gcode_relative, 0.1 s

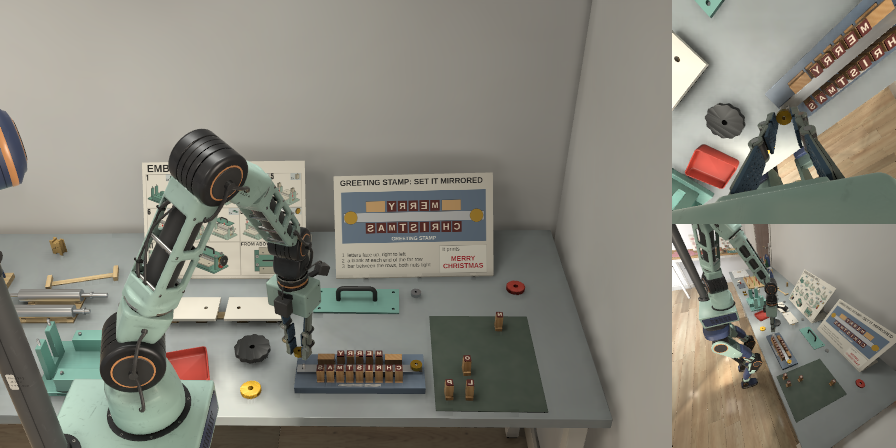R 288 -240 887, 0 0 -100, -45 -89 0, 25. Base. Camera -854 -426 2015, 81 7 -58, 5 -100 -4

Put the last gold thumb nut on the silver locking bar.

G91 G1 X-0.1 Y-0.7 Z-6.7 A0.4 B0.1 C0.3 S18.2
